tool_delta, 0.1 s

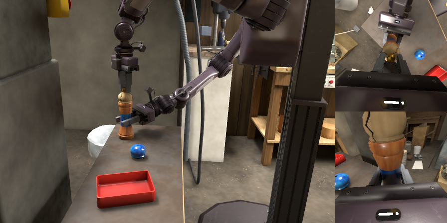R -168 403 1049, -81 17 -56, -57 0 82, 40. L -153 273 1059, 1 100 0, 68 0 -73, 29. Base. Camera 1195, 1 32 95, 100 -3 0

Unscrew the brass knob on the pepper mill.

R501500500500500500490 L500500500500500500471 B500500500
